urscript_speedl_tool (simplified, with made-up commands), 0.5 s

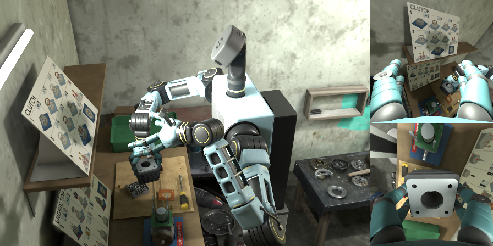R -190 1023 1234, 0 100 0, -93 0 -36, 79, tips 19 -46 131, 19 49 132, -19 49 132, -19 -47 132. L -138 666 954, -82 33 47, 41 -23 88, 112, tips 19 66 131, 19 -66 131, -19 -66 131, -19 66 131. Base. Camera 1305, -2 55 83, 100 3 0

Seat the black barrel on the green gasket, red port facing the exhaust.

right: speedl(in_tool([0.208, -0.026, 0.000, 0.00, -0.01, 0.43]), a=5)
right: rq_move(108)
right: set_thumb([0.000, 0.000, 0.000])
right: set_index([0.000, 0.000, 0.000])
right: set_middle([0.000, 0.000, 0.000])
right: set_ring([0.000, 0.000, 0.000])
left: speedl(in_tool([0.000, -0.002, -0.001, 0.00, 0.00, 0.00]), a=5)
left: rq_move(0)
left: set_thumb([0.000, 0.000, 0.000])
left: set_index([0.000, 0.000, 0.000])
left: set_middle([0.000, 0.000, 0.000])
left: set_ring([0.000, 0.000, 0.000])
set_base([0.000, 0.000, 0.000])
